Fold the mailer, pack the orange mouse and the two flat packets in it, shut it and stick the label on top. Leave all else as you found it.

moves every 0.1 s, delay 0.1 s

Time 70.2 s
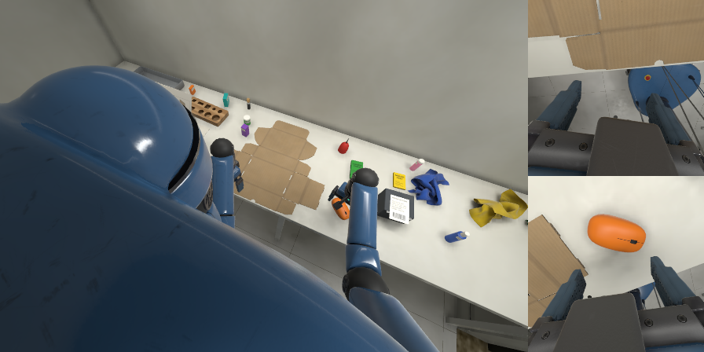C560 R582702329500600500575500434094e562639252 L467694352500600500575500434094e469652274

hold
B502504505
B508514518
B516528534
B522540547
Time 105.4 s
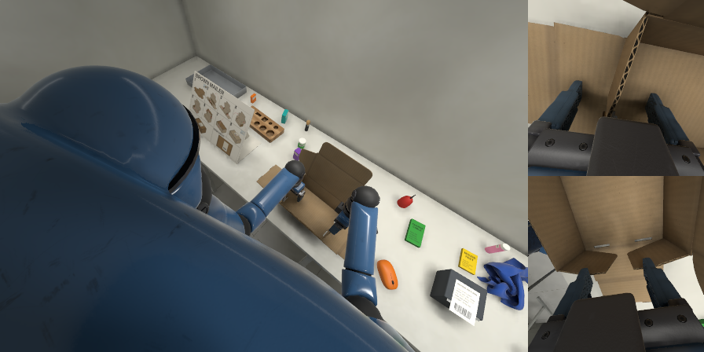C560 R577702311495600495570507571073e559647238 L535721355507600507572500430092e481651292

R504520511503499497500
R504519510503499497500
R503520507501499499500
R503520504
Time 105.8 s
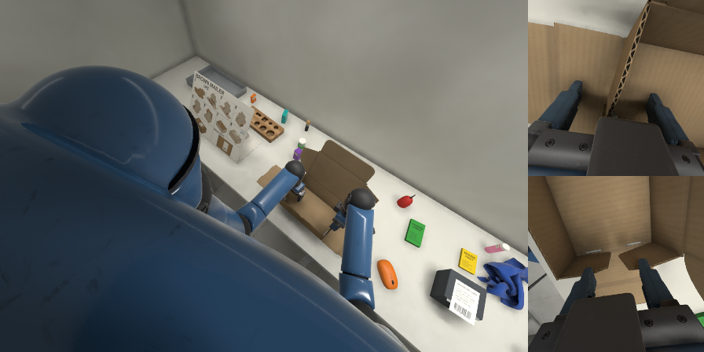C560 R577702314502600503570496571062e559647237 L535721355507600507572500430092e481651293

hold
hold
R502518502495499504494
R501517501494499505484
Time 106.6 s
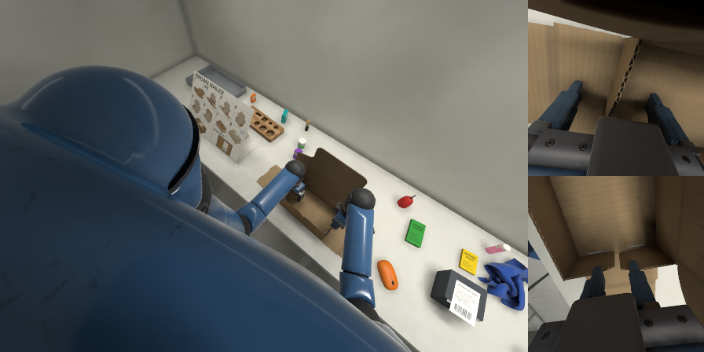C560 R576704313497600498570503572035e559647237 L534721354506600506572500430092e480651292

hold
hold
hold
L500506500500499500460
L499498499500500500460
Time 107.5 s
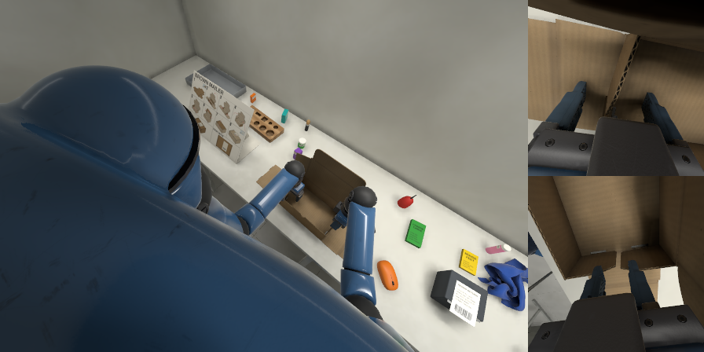C560 R576704312495600496569506572035e559646238 L533720353506600507572500430066e479651289

L502502502499500500460
L502502502499500500460
L502502502500500500460
L501502502500500500462
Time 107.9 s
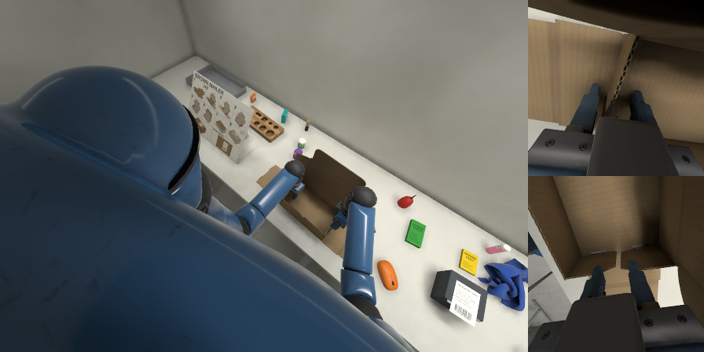C560 R576704312495600496569506572035e559646237 L534719353506600506572500430031e479651289

hold
hold
hold
L502503501
L502509501
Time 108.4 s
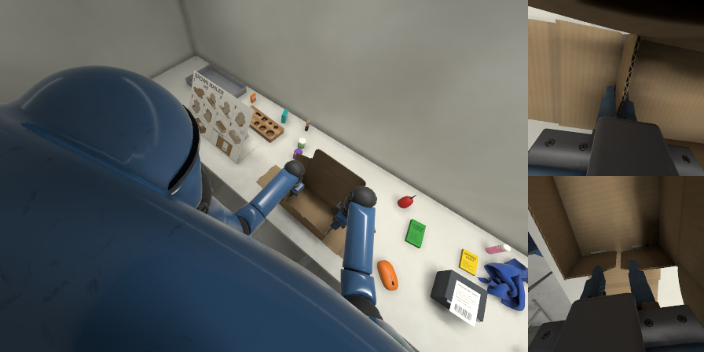C560 R576704312495600496569506572035e559646237 L533720353507600507572500430006e479651289

R501511501 L502515502
R501503501 L501516502
R503494499499502501500 L501516502
R515488492500513499500
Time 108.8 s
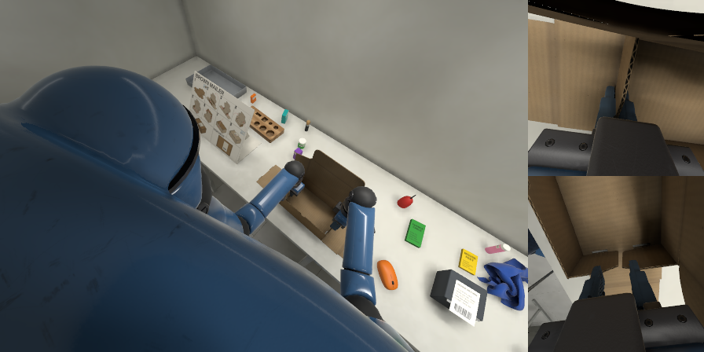C560 R576703311495600496570506571037e559647237 L534720353507600507572500430007e479651290

R525488482501524497485
R530496475501531497500
R532504473501534497478
R530511475501534498500
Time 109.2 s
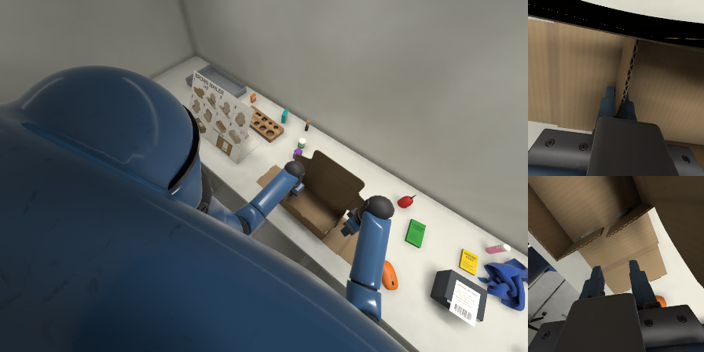C560 R588700300499600500594501534037e559649228 L534720353507600507572500430006e479651290

R527516479500534499473
R524519481499535499500
R523520482499535499497
R522521482500535500500
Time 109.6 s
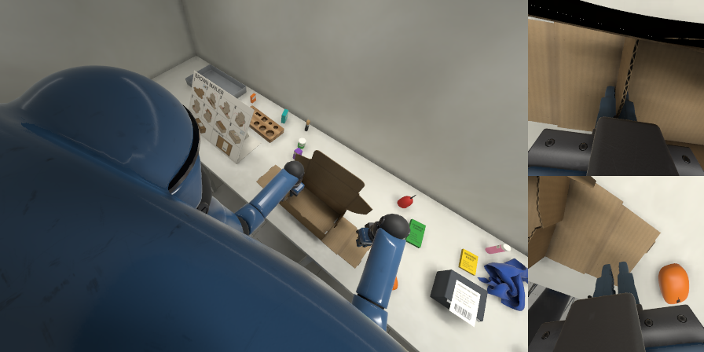C560 R597706291500600500599500488005e559650223 L534720353507600507572500430006e479651290

R522521482500534500495
R522521481499534500500
R521519483499532500500
R513512491500520500500
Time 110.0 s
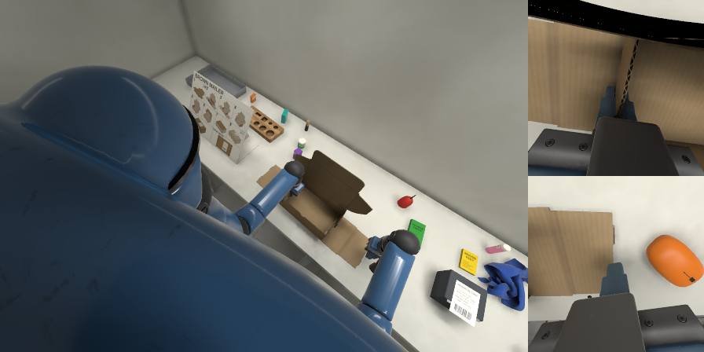C560 R608716281500600500576500435000e559651219 L534720353507600507572500430006e479651290

hold
hold
R501501503499500500500
hold
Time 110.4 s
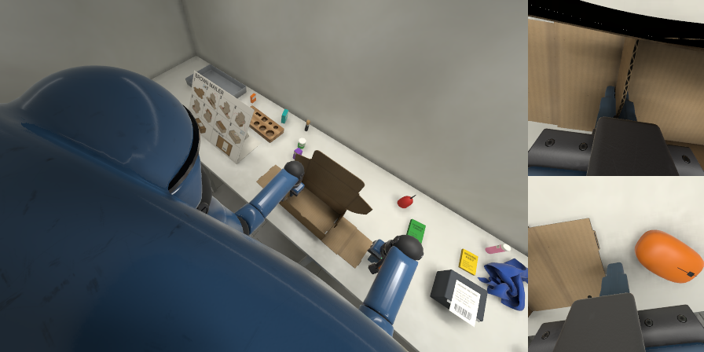C560 R609716280500600501572501430000e559651218 L534720353507600507572500430006e479651290

hold
hold
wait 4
R500512505
R498521507
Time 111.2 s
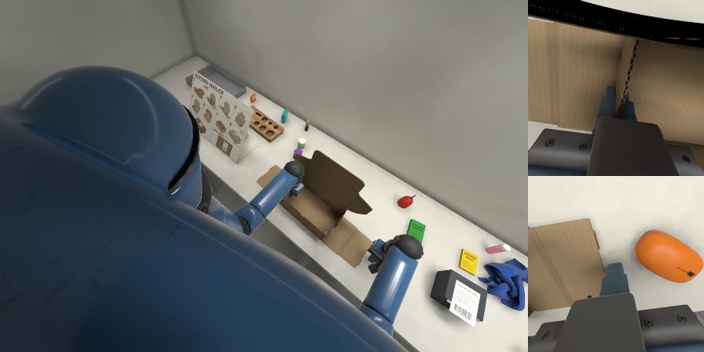C560 R609717280500600500572500430000e559651219 L534720353507600507572500430006e479651290

R495516509
R493506511
R495502508
R497501506
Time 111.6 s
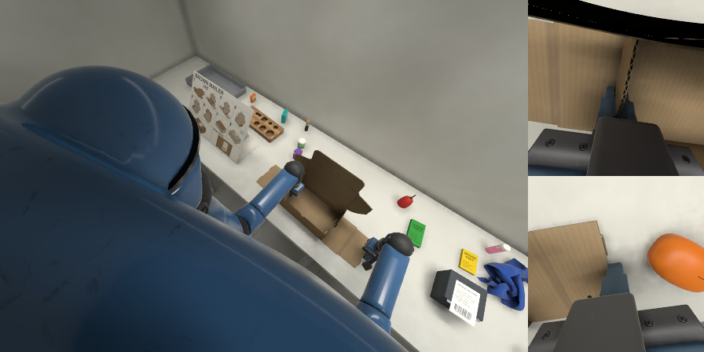C560 R607722283500600500571499430000e560651220 L533720353507600507572500430006e479651290

R497498506 L501514501
R497493506
R496487507503499503500
R494483509505499505500
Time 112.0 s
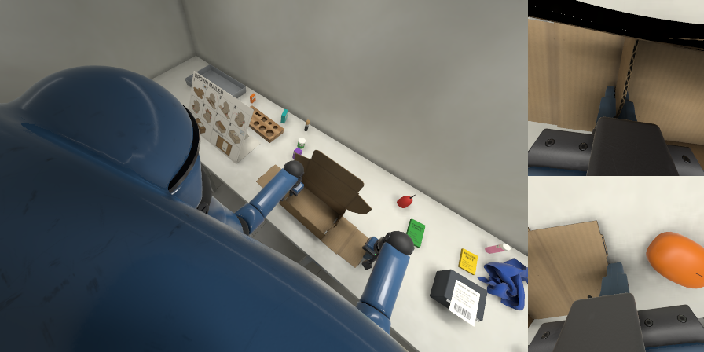C560 R606718283500600501572501430000e559651220 L533720354507600507571500430006e478651290

R491480511505500505500
R488479514504500505500
R486482517503500504500
R486485517504500505500
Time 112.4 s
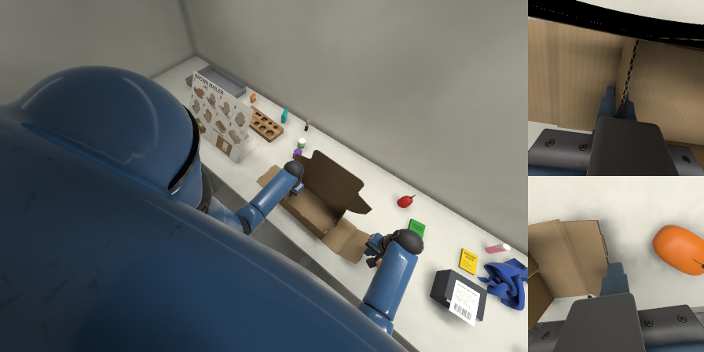C560 R603710286495600505571507430000e559651220 L533720354507600507571500430006e478651290

R495489508509499510500
R507494497514499514538
R513505491516500516500
R512517491516500517540
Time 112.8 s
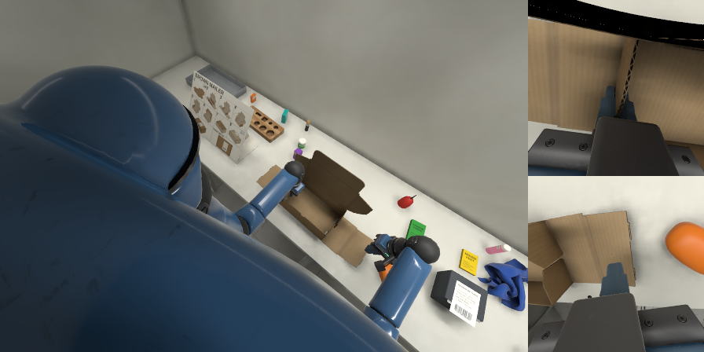C560 R603706286477594524568533435000e560651217 L534720353507600507571500430006e479651290

R504528499515500516540
R496531509513500514540
R490520514508500509529
R487505516506502504495
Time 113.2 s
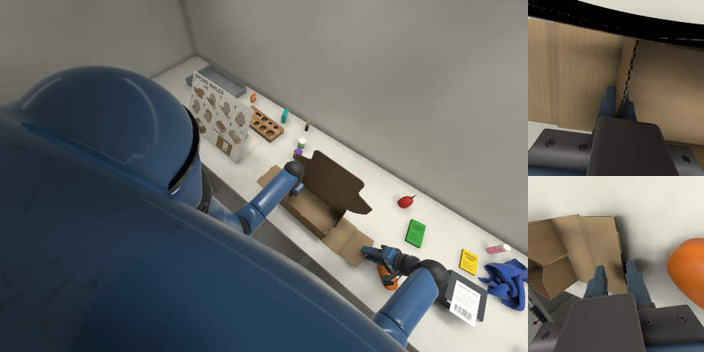C560 R602717287458581541558558444043e564650218 L533720353507600507572500430006e478651290

R487492515513509498500
R490483512518515492460
R490484510507511486460
R490489511492505482469
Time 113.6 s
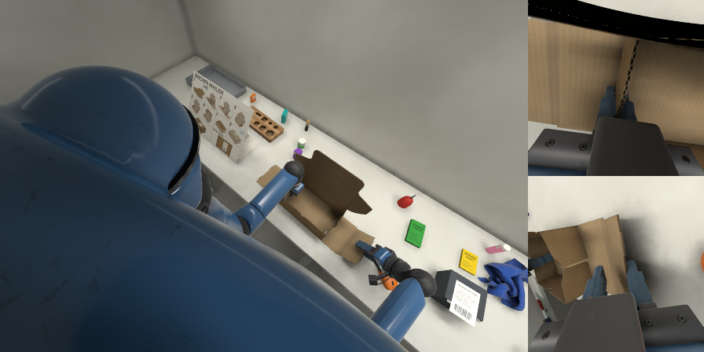C560 R598712291471575559556564446024e555652211 L534720354507600507571500430006e479651290

R490494513481502478500
R489497513475500474500
R488499514474499473500
R490500513477499476500
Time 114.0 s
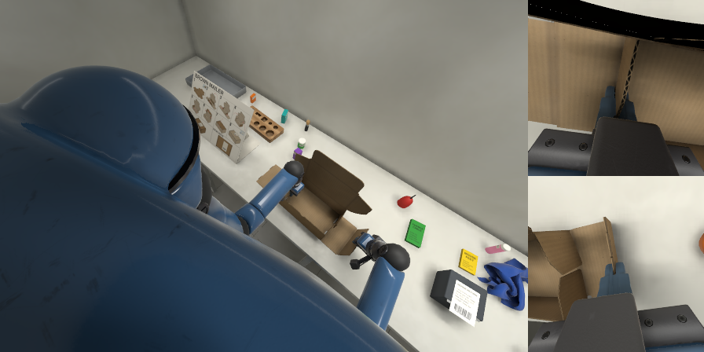C560 R593708296504594533570521432002e550652207 L533720354507600507571500430006e479651290

R494501509487499486500
R499502505496499496500
hold
hold
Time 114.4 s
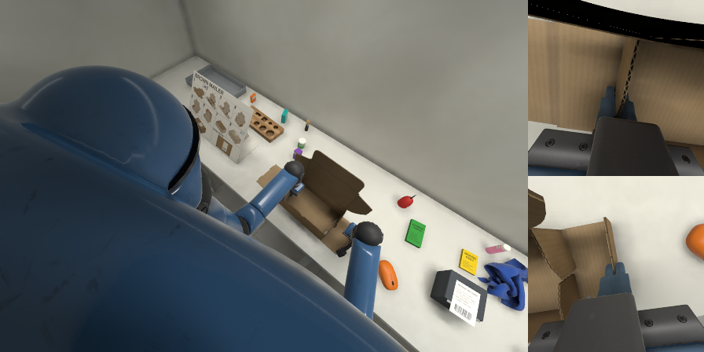C560 R591707298521596517571496430002e553652213 L534720353507600507571500430006e479651290

R498491505498499497500
R495480508495499494500
R491473513495499495500
R488471516497499496500
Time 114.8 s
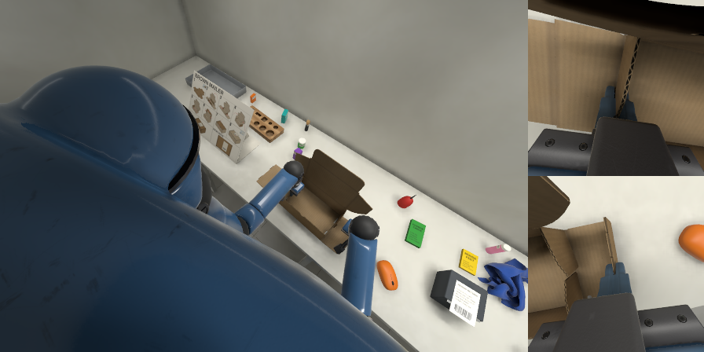C560 R589700299528595510571487430002e553651217 L534720353508599507572499430007e478651289

R482472522498499497500
R477476526498499497500
R474483530497499496500
R474491529497499497516
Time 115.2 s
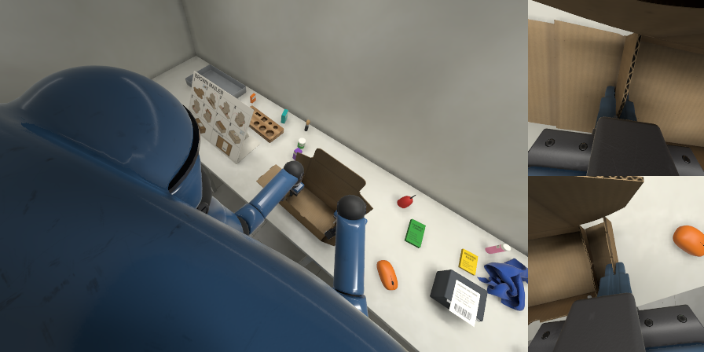C560 R580689308535594503569477432002e552649229 L534720354507599507572500430006e478651290

R483498520
R494503509
R500504504502499501500
hold
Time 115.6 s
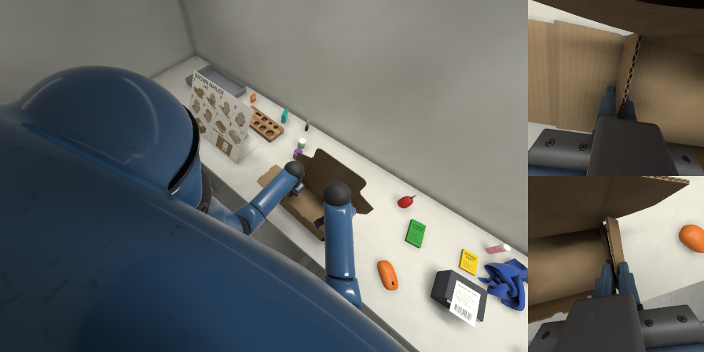C560 R575688313536593503569475432018e552648233 L534720353507599507572500430006e479651289

hold
R501499502501499501512
R506491497505499505500
R513484491509500510500
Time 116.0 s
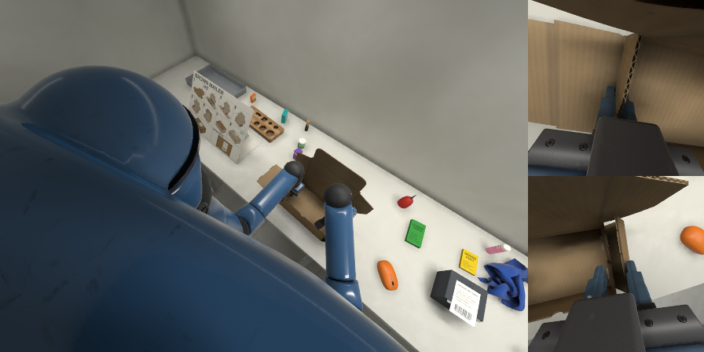C560 R575687312535594505570478432030e552648232 L534720353507599507572500430006e479651289

R519486485513501515500
R522490483516500518500
R523491482518500518500
R523494481517500518504
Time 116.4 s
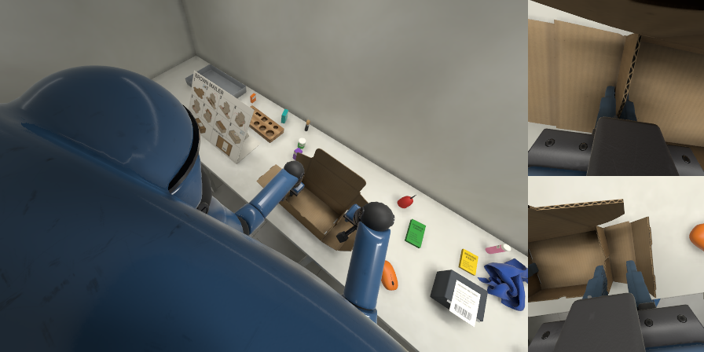C560 R585680304509595530571515431030e554651216 L534720354507599507572500430006e479651290

R523509480514500516500
R524525481511500513506
R524532480509499512500
R524533479508499512500
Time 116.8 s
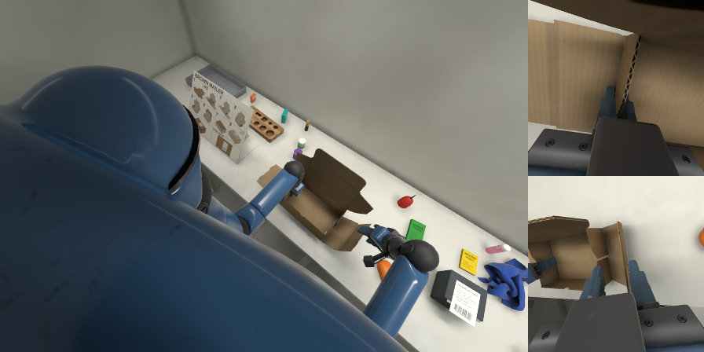C560 R595688294488587547565543438036e551652208 L534720353507599507572500430006e479651289

R524533479508499512500
R521533483508499512508
R503532501509500510500
R482528521508500509510
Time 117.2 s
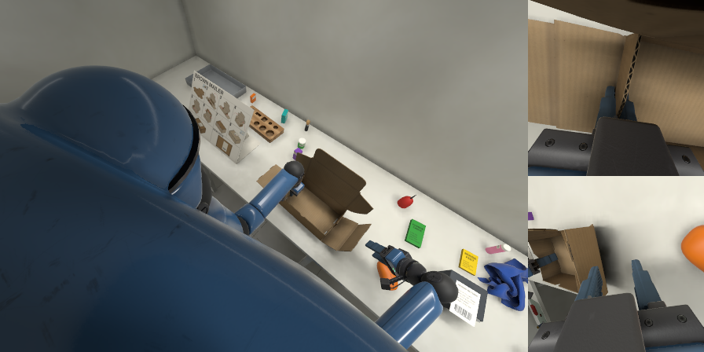C560 R601702287472576559556562446044e552652209 L534720353507599507572500430006e478651289

R471509530505500505500
R469490533502501500500
R466486535501502498500
R466491535
